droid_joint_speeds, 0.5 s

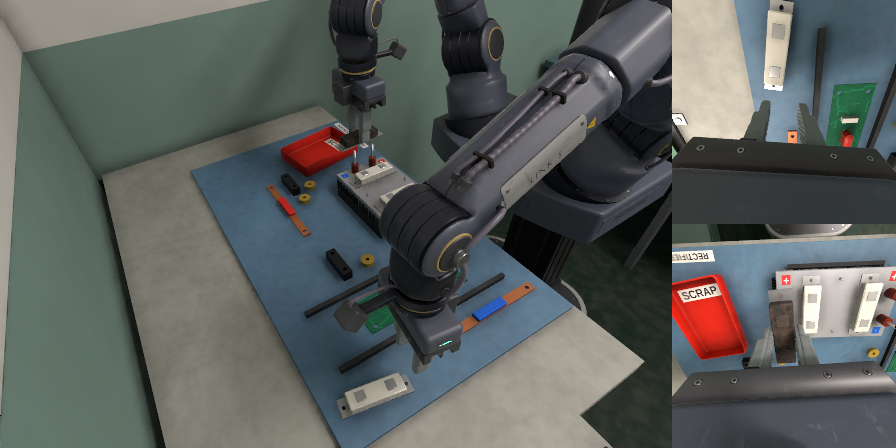R joints -14 21 4 106 -23 61 29, 415 -144 135, 0 0 -100, -3 100 0, 25. L joints -4 50 -14 64 -10 66 -10, 603 262 64, -1 0 -100, -16 -99 0, 33. Torso joints 453. Base. Camera 804 458 551, -34 -65 -68, -85 52 -6

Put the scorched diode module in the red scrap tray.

[0.57, -0.03, -0.19, 0.05, -0.04, -0.27, -0.85, 1.00, 0.11, 0.41, 0.05, -0.76, 0.03, 0.33, -0.14, 0.70, 0.000, 0.000, 0.000, 0.000]
